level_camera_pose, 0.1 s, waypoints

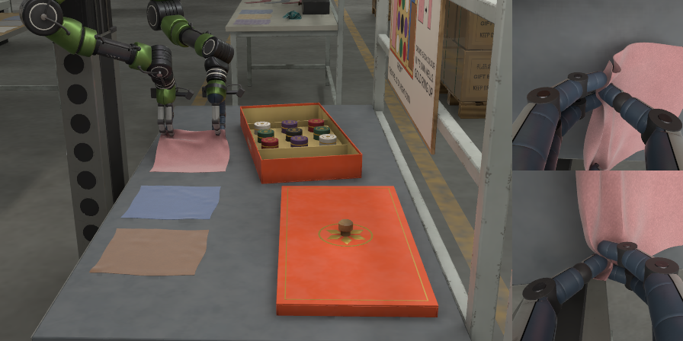R -278 600 2030, -1 100 0, -8 0 -100, 0, tips 0 0 143, 12 9 147, -12 13 143. L -126 597 2019, 1 100 0, -8 0 -100, 0, tips 0 9 145, 12 0 146, -12 -1 147. Base. Camera 1480, -1 34 94, 100 2 0
R430650758499600500492500400000t500500500i500500500m500500500 L468649755501600500492500400000t500500500i500500500m500500500 B500500500

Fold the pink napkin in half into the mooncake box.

R430642760500600499491499400000t500519487i500476489m500492497 L469641757501600501491501400000t500475486i500519490m500520489
